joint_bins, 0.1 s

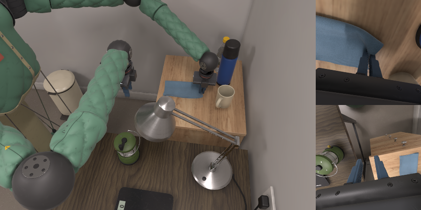R joints 93 26 -100 119 87 -81 93, 599 48 973, 0 -1 -100, 0 100 -1, 30. L joints 78 35 -99 72 87 -74 -50, 918 256 773, -5 0 -100, 100 4 -5, 6. Torso joints 701. Camera 863 -566 1736, -13 58 -80, 99 16 -5

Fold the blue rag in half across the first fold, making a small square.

128 128 128 128 128 128 128 69 128 128 128 128 129 128 128 4 128
